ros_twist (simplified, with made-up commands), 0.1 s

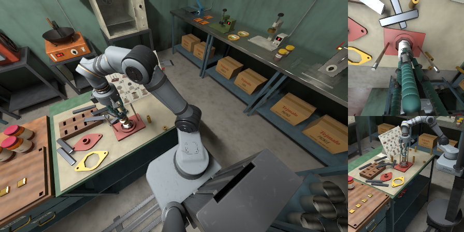R 507 176 174, 0 0 -100, 76 -64 0, 35. Base. Camera -1 130 746, 46 -31 -83, -56 -83 0

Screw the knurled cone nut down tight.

twist: {linear: {x: 0.003, y: 0.002, z: -0.001}, angular: {x: -0.03, y: -0.02, z: -1.95}}
gripper: {position: 0.026}
cmd_vel: {linear: {x: 0.000, y: 0.000}, angular: {z: 0.00}}
